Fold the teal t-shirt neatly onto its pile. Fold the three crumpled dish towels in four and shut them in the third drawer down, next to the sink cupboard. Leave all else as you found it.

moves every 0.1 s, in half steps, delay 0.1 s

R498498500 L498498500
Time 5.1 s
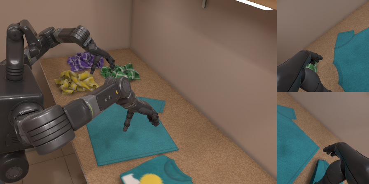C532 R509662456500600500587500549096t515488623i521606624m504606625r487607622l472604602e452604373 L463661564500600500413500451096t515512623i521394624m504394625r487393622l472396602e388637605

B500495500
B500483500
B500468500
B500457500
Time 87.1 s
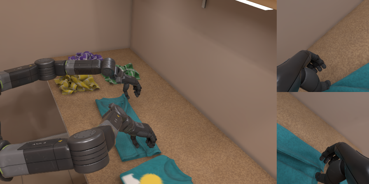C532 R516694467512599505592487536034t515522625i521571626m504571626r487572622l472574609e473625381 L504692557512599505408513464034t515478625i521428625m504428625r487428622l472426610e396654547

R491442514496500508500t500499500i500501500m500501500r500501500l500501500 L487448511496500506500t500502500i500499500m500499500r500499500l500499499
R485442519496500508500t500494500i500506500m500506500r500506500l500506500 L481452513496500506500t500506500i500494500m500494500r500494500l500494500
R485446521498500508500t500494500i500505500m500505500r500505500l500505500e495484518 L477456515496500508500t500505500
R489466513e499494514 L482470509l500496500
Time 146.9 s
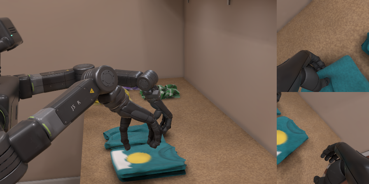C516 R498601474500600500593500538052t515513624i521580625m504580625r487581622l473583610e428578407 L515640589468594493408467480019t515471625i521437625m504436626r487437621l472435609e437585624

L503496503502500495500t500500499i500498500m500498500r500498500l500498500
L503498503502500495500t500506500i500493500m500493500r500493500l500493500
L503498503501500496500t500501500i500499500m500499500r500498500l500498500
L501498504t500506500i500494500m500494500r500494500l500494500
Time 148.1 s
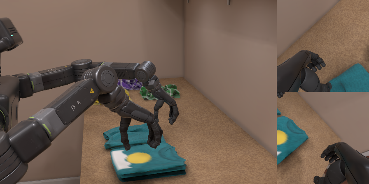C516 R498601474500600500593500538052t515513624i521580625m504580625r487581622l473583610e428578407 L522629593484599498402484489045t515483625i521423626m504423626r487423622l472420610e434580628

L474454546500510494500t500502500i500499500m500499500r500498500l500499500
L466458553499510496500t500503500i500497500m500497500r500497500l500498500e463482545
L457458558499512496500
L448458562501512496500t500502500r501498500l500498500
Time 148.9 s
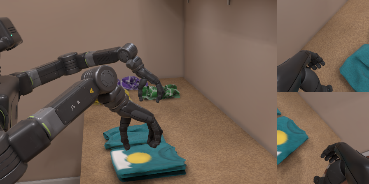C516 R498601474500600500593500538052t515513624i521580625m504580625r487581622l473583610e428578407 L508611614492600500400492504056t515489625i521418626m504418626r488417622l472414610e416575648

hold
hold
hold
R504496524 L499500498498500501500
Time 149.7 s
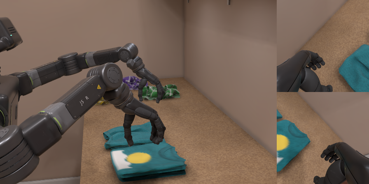C516 R501601482498600501592501538053t515513624i521581625m504581625r487581622l472584610e435576411 L508612614490600498401490504057t515489625i521417626m504417626r487416622l472414610e417576647

R517498568503498503500t500499500i500501500m500501500r500501500l500501500 L504504492496498501500
R518500572503498503500 L504504492494498502500
R520502578504498505500t500498500i500501500m500501500r500502500e547482553 L504506492492498503500
R520502584504498505500i500501500m500501500r500501500 L504510492493498505500
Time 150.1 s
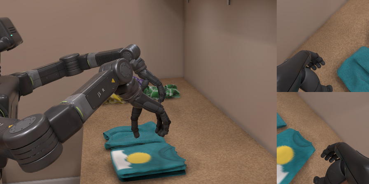C516 R505601497495600504592503540055t515512624i521582625m504582625r487582622l472585610e445574420 L509613612488599495401488503057t515489625i521417626m504417626r487416622l472414610e419576646

R519502587503498503500i500502500m500502500r500501500l500501500 L505510492495498504500t500501500i500499500m500499500r500499500
R520504589504500505500r500501500 L505510492495498504500
R520506591504500505500t500499500r500502500l500501500 L503510490492498503500
R520508595504498505500 L503512490492498503500
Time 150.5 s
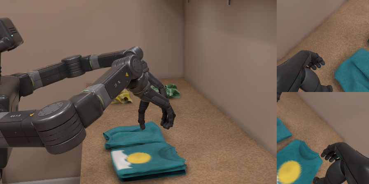C516 R510603516491599506591506541058t515511624i521583625m504583625r487583622l472586610e456571435 L511616610485598490401485502058t515490625i521416626m504416626r487416622l472414610e421578644

R517508594504498505500t500499500e537496582 L503514490493498505500l500499500
R516510596504498505500e532494586 L503514490493498505500e509504490
R517512598503500508500e529500596 L503514490493498505500
R515518599501500508500e524508602 L500510489492498503500
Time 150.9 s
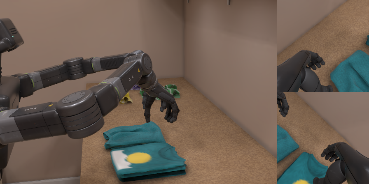C516 R514605537486599508590510542059t515510624i521584625m504584625r487585622l472586610e464570453 L512620608482597484402482502059t515490625i521416626m504416626r487416622l472413610e423580643

R515528599501500508500e519514606 L500516489493498505500
R514532591503502508500e513516600 L501514491
R513536583502502506500e506520593 L500514489499500503500
R509538565502502506500e503524578 L499512492
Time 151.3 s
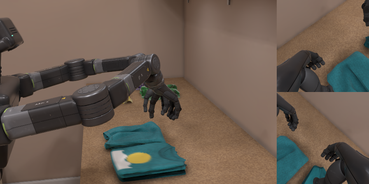C516 R517611559478597509589516542059t515510624i521584625m504584625r487585622l472586610e468572475 L512623606479596480402479502059t515490625i521416626m504416626r487416622l472413610e424581641

R504536552502500506500e498522565 L499512492501500502500
R500536534500500506500 L498512490501500502500
R497536522499500504500 L498510490501500502500
R498548513499502504500 L497514492
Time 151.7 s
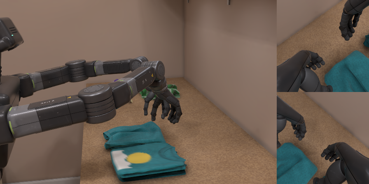C516 R519619571473596509588521542059t515510624i521584625m504584625r487585622l472586610e468576489 L513626604478595479403478502059t515490625i521416626m504416626r487416622l472413610e425582640

R500548506498502505500 L497512492501500502500
R499532503 L498506494
R497508499
hold
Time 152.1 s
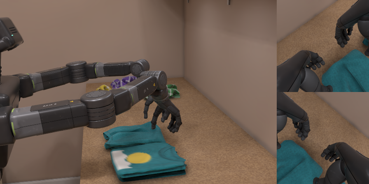C516 R519629574470595508588525541059t515510624i521584625m504584625r487585622l472586610e468581494 L512629603476595480403476502059t515490625i521416626m504416626r487416622l472413610e426584640

L497496497500500500500
hold
hold
R499498496
L501496496
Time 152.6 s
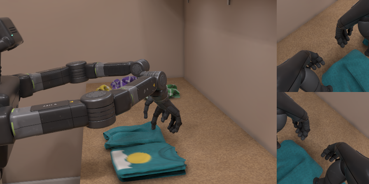C516 R519629574470595508588524541059t515510624i521584625m504584625r487585622l472586610e468581493 L512629603476595480403476502059t515490625i521416626m504416626r487416622l472413610e426584640

hold
R499498496
hold
hold
R496512499503502501500 L497512499498496501500
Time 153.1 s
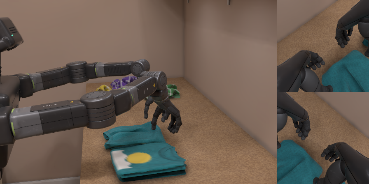C516 R519629574470595508588524541059t515510624i521584625m504584625r487585622l472586610e468581493 L513629603476595480403476502059t515490625i521416626m504416626r487416622l472413610e426584639

R492526501505506502500 L497526497494492500500
R490534502508508504500 L497534499494490500500
R491532503507508502500 L497532499494492500500
R494526502504506501500 L497526497496496499500
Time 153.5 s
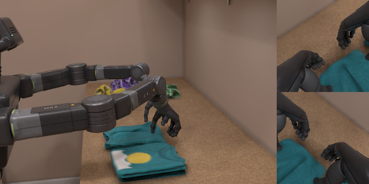C516 R518634574469594512589524538059t515510624i521584625m504584625r487585622l472586610e468584491 L513634603477594475403476498059t515490625i521416626m504416626r487416622l472413610e425586640

R497520497 L497520497
R499518496 L497518499
R497516497t500501500i500499500r500498500l500499500 L497516499t500498500i500502500m500502500r500502500l500501500
R497510497499500503500t500506500i500497500m500499500r500493500l500494500 L497510499t500496500r500506500l500507500
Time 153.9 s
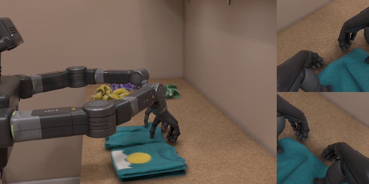C516 R517639575469594515590524537059t515510624i521584625m504584625r487585622l472586610e469588490 L512639603478594473403476497059t515490625i521416626m504416626r487416622l472413610e425590641

R495504498t501510500i500495500m500497500 L495504498501500502500t501490499i499504499m500503499
R493504498499500503500t501516499i500492500m500495500r500494500l500496499 L493502498499500504500t501484498i499508499m500505499r500505500l500505499
R492502496499500503500t501515498i500491499m500494499r500496500l500497499 L495502498499500504500t501485498i500508499m500506499r500504500l500503499
R494502496499500504500t501515497i500490499m500493499r500494500l500495500 L494502496499500504500t501485497i500510499m500507499r500506500l500505500
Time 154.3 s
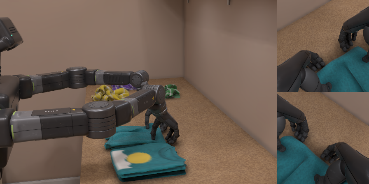C516 R517640575468594514590525536045t516520624i521578625m504581625r488579622l472580609e468588491 L512640603477593473403475497045t516480624i521421625m504420625r488421621l472420609e425590641

R494502496499500504500t499494501i500499501m500498501r500498500l500498500 L492502496t499506502i500500501m500501501r500502500l500502500
R493502498499500504500t499494502i500502501m500501501r500497500l500497500 L492502496501500504500t499510502i500498501m500501501r500501500
R493502498t499500501i500499500m501500500r500495500l500496500e500496506 L494502496501500504500t499508502i500500501m500501501r500502501l500501500
R493502498499500504500t500509498i500495499m500498499 L494502496499500504500t500498500i500501500m500501500r500506501l500505500
